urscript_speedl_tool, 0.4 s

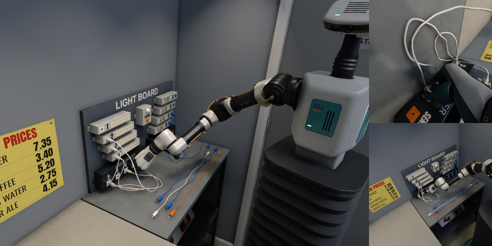R -189 660 1022, -55 62 56, -39 40 -83, 1, tips 16 35 124, 17 57 126, 7 45 62, -10 43 56, -22 41 51. Base. Camera 701, 2 38 93, 100 -6 0

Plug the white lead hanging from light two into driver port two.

speedl(in_tool([-0.003, -0.002, 0.006, 0.00, 0.00, 0.00]), a=5)
rq_move(255)
set_thumb([0.004, 0.025, -0.014])
set_index([0.006, -0.027, -0.017])
set_middle([0.000, 0.000, 0.000])
set_ring([0.000, 0.000, 0.000])
set_little([0.000, 0.000, 0.000])
set_base([0.000, 0.000, 0.000])
